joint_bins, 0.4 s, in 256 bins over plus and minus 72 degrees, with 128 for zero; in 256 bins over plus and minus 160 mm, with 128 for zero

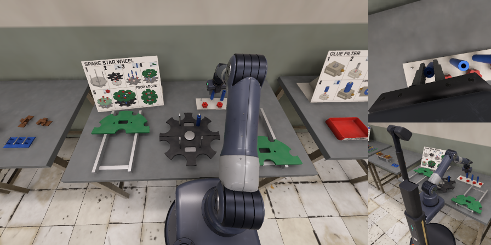R joints 8 61 58 7 41 -17, 714 -72 74, 34 3 -94, 8 -100 0, 21. Torso joints 539. Base. Head -3 54. Camera 15 149 735, 58 -3 -81, -5 -100 0

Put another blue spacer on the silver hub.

122 108 147 125 128 136 0 128 128 128 128 128 128
